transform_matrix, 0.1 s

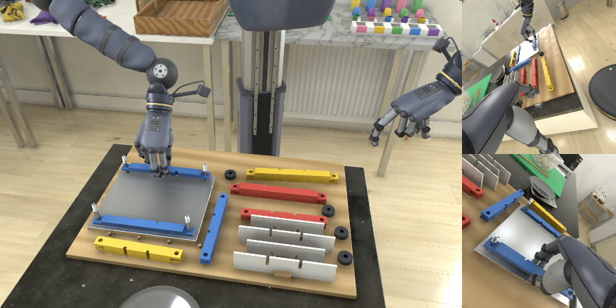R 340 -343 52, 1 0 -100, 94 -33 1, 14, tips 15 30 124, 24 60 125, 7 60 125, -10 42 57, -20 38 54. L 440 180 146, 0 0 -100, 5 100 0, 96, tips 15 12 123, 24 -105 124, 6 -106 125, -10 -40 67, -21 -39 60. Base. Camera 1040 -292 635, -77 12 -62, 17 99 -2
right matrix: 0.332 0.943 0.008 0.340 0.943 -0.332 -0.002 -0.343 0.000 0.008 -1.000 0.052; gripper: 0.014; thumb: 0.015 0.030 0.124; index: 0.024 0.060 0.125; middle: 0.007 0.060 0.125; ring: -0.010 0.042 0.057; little: -0.020 0.038 0.054
left matrix: -0.999 0.045 0.001 0.440 0.045 0.999 -0.005 0.180 -0.002 -0.005 -1.000 0.146; gripper: 0.096; thumb: 0.015 0.012 0.123; index: 0.024 -0.105 0.124; middle: 0.006 -0.106 0.125; ring: -0.010 -0.040 0.067; little: -0.021 -0.039 0.060
base: 0.000 0.000 0.000

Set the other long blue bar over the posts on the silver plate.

right matrix: 0.325 0.946 0.007 0.339 0.946 -0.325 -0.001 -0.343 0.001 0.007 -1.000 0.041; gripper: 0.000; thumb: 0.018 0.059 0.113; index: 0.022 0.047 0.120; middle: 0.006 0.047 0.119; little: -0.019 0.038 0.054
left index: 0.024 -0.106 0.124; middle: 0.005 -0.106 0.125
